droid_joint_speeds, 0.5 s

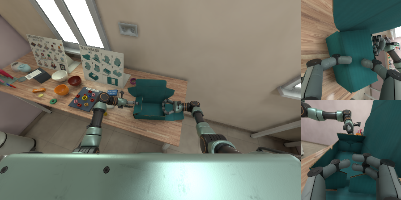R joints 17 8 50 94 -91 -32, 483 -84 78, 6 100 -8, 99 -4 16, 2, tips 0 -9 128, 12 10 130, -12 9 129. L joints 7 9 87 61 -83 76, 497 110 83, 18 -78 -60, -29 -62 73, 42, tips 0 31 132, 12 -6 121, -12 -50 134. Torso joints 740. Base. Head 0 57. Camera 120 2 738, 54 0 -84, 0 -100 0

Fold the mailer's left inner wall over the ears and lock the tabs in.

[0.00, 0.00, -0.01, 0.00, 0.00, 0.00, 0.89, 0.000, -0.007, 0.003, 0.000, 0.000, 0.000, 0.000, 0.008, 0.003, 0.06, 0.02, -0.24, 0.17, 0.01, -0.17, 0.65, 0.000, -0.001, -0.002, 0.000, -0.036, 0.014, 0.000, 0.049, -0.002, 0.001, 0.000, 0.000, 0.000, 0.00, 0.00]
